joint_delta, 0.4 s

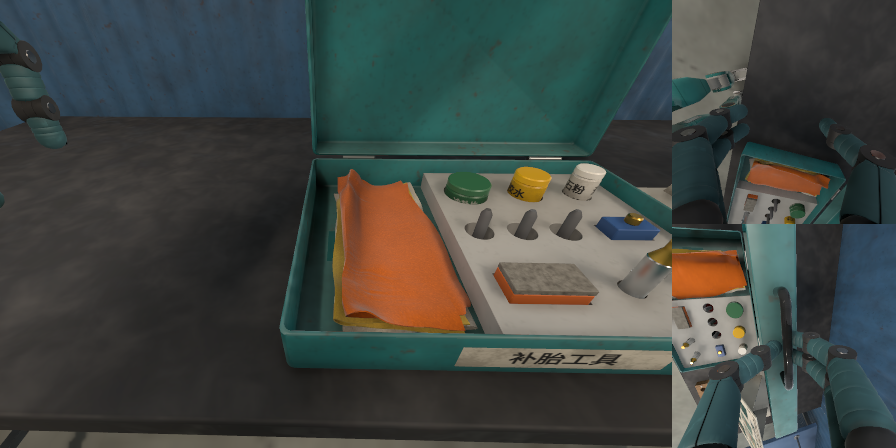R joints 100 81 -61 87 93 -104 56, 498 -390 379, 24 -11 -96, 86 -43 26, 3, tips 0 -11 145, 12 9 146, -12 9 146. L joints 113 48 -100 101 -71 69 58, 434 79 162, -1 0 -100, 98 -20 -1, 79, tips 0 49 145, 12 -48 147, -12 -47 147. Torso joints 486. Base. Head -26 37. Camera 186 -38 236, 72 -35 -61, -43 -90 0

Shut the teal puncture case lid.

R491544521612526500572499t500499501i500499500m500498500 L500500500500500500500501t500500500i500500500m500500500
